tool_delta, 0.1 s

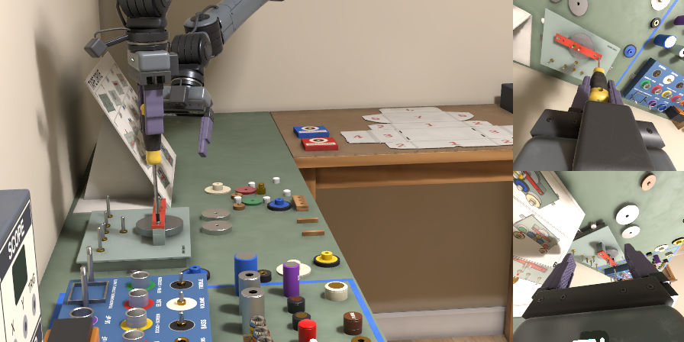R -160 399 1582, -12 84 -53, 97 -1 -22, 90. L -176 295 1337, 0 100 0, 34 0 -94, 31. Base. Camera 526, 0 27 96, 100 2 0

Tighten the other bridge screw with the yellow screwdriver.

R501500500 L501499505500499559469 B500500500
